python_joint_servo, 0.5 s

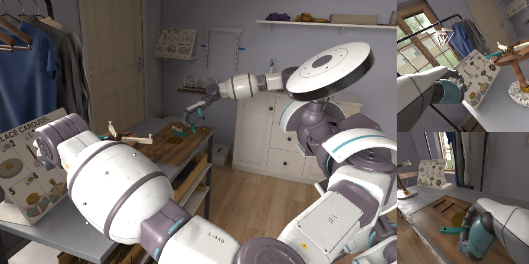R joints 83 106 -63 97 147 -47 -23, 564 -631 892, -1 56 -83, 100 2 0, 0, tips 25 44 132, 29 72 135, 9 56 78. L joints 124 50 -70 85 98 -53 -13, 911 201 1065, 24 -23 -94, -66 67 -33, 0, tips 45 -96 117, 40 -136 150, 7 -49 81. Torso joints 289. Base. Camera 539 864 1469, 0 -93 -37, -100 -1 4
right.servo_j([1.454, 1.851, -1.107, 1.685, 2.568, -0.823, -0.397])
right.gripper.move(0.000)
right.move_thumb(0.025, 0.044, 0.132)
right.move_index(0.029, 0.072, 0.135)
right.move_middle(0.009, 0.056, 0.078)
left.servo_j([2.165, 0.868, -1.224, 1.484, 1.714, -0.923, -0.226])
left.gripper.move(0.000)
left.move_thumb(0.045, -0.096, 0.117)
left.move_index(0.040, -0.136, 0.150)
left.move_middle(0.007, -0.049, 0.081)
torso.move(0.289)
base.move(0.000, 0.000, 0.000)

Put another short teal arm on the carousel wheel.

right.servo_j([1.316, 1.806, -0.746, 1.809, 2.224, -0.749, 0.149])
right.move_thumb(0.026, 0.055, 0.127)
right.move_index(0.030, 0.061, 0.128)
right.move_middle(0.009, 0.056, 0.079)
left.move_index(0.040, -0.136, 0.149)
left.move_middle(0.007, -0.050, 0.081)
